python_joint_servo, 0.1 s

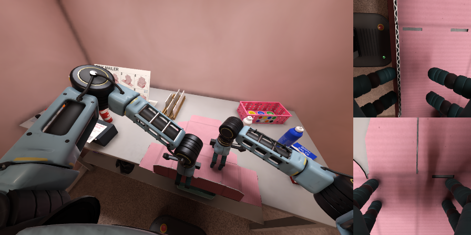R joints 62 29 -77 95 66 -91 -117, 457 -85 16, 0 0 -100, -100 0 0, 94, tips 19 -55 131, 19 55 131, -19 54 131, -19 -56 131. L joints 103 22 -119 124 -98 64 103, 328 44 46, 9 0 -100, 100 1 9, 37, tips 19 26 111, 19 -27 111, -19 -27 111, -19 26 111. Torso joints 668. Base. Head 17 45. Camera 127 24 572, 68 21 -70, 29 -96 0
right.servo_j([1.079, 0.506, -1.340, 1.657, 1.147, -1.585, -2.047])
right.gripper.move(0.094)
right.move_thumb(0.019, -0.055, 0.131)
right.move_index(0.019, 0.055, 0.131)
right.move_middle(-0.019, 0.054, 0.131)
right.move_ring(-0.019, -0.056, 0.131)
left.servo_j([1.805, 0.376, -2.083, 2.170, -1.719, 1.121, 1.797])
left.gripper.move(0.037)
left.move_thumb(0.019, 0.026, 0.111)
left.move_index(0.019, -0.027, 0.111)
left.move_middle(-0.019, -0.027, 0.111)
left.move_ring(-0.019, 0.026, 0.111)
torso.move(0.668)
base.move(0.000, 0.000, 0.000)
head.move(0.298, 0.782)

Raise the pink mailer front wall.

right.servo_j([1.068, 0.502, -1.355, 1.645, 1.129, -1.569, -2.050])
right.gripper.move(0.096)
right.move_index(0.019, 0.056, 0.131)
right.move_middle(-0.019, 0.057, 0.130)
right.move_ring(-0.019, -0.058, 0.130)
left.servo_j([1.810, 0.366, -2.107, 2.109, -1.754, 1.097, 1.766])
left.gripper.move(0.036)
left.move_index(0.019, -0.026, 0.110)
left.move_middle(-0.019, -0.026, 0.110)
left.move_ring(-0.019, 0.027, 0.111)
torso.move(0.667)
head.move(0.296, 0.782)
